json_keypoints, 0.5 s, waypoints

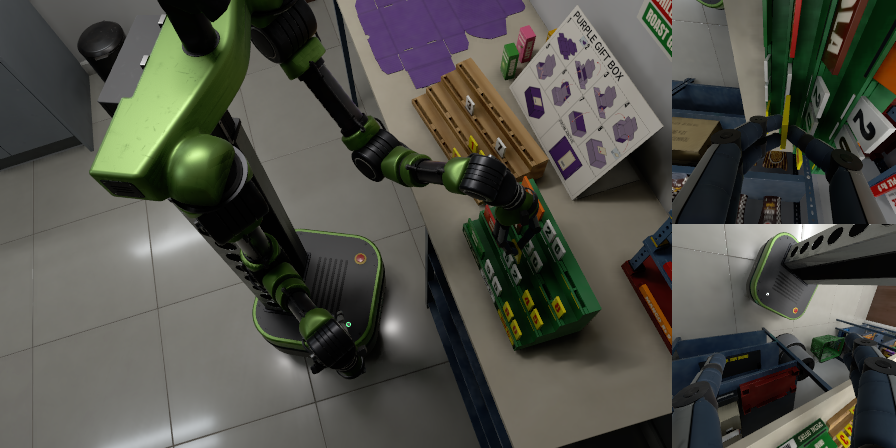R 279 -347 925, -17 46 -87, -52 71 48, 126, tips 0 -75 146, 12 74 147, -12 74 147. L 637 -103 1070, 14 -31 -94, 90 44 -1, 1, tips 0 10 144, 12 -8 146, -12 -8 147. Base. Camera 497 -622 2210, -22 41 -89, 97 19 -15
{"right": {"points": [299.3, -402.2, 1028.9, 316.6, -398.3, 889.5, 241.2, -294.7, 959.6], "thumb": [0.0, -74.9, 145.6], "index": [11.5, 73.7, 146.7], "middle": [-11.5, 73.7, 146.7]}, "left": {"points": [619.7, -65.5, 1182.6, 645.8, -98.3, 1069.8, 627.2, -107.4, 1070.0], "thumb": [0.0, 9.8, 144.5], "index": [11.5, -8.2, 146.3], "middle": [-11.5, -7.9, 146.5]}, "base": [0.0, 0.0, 0.000]}

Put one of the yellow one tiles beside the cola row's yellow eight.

{"right": {"points": [299.3, -402.3, 1028.9, 316.6, -398.5, 889.5, 241.2, -294.8, 959.5], "middle": [-11.5, 73.6, 146.7]}, "left": {"points": [700.8, -128.5, 1172.1, 725.8, -164.0, 1059.8, 707.2, -172.7, 1060.3], "thumb": [0.0, -1.3, 139.4], "index": [11.5, 2.2, 141.8], "middle": [-11.5, 2.8, 141.9]}, "base": [0.1, 0.0, 0.000]}
